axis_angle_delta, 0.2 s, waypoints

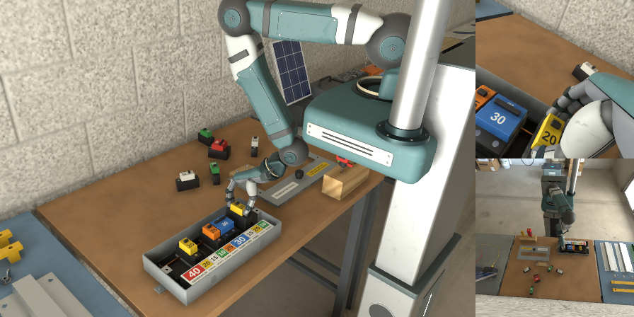R 344 151 886, 0 31 -95, 100 1 0, 39, tips 15 20 124, 22 73 125, 4 74 124. Base. Camera -295 839 1588, 59 -63 -50, -72 -69 2

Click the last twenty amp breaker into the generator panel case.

position: 0.0 0.0 1.2; rotation: 0.36 0.92 0.18 0.1; gripper: 2.4; thumb: 0.3 2.9 -0.8; index: -0.1 -1.9 -0.5; middle: 0.0 -1.0 -0.2
base: 0.0 0.0 0.0
